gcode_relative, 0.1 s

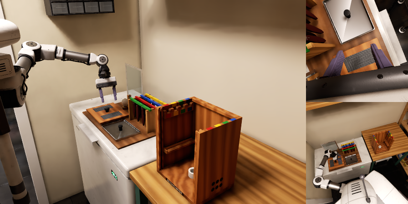R 726 -77 996, -24 -36 -90, -83 56 -1, 62. Base. Camera -208 -1011 1504, 77 52 -38, 55 -83 -3

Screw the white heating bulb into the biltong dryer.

G91 G1 X20.9 Y7.7 Z-1.8 A2.8 B-2.0 C-2.1 S61.6
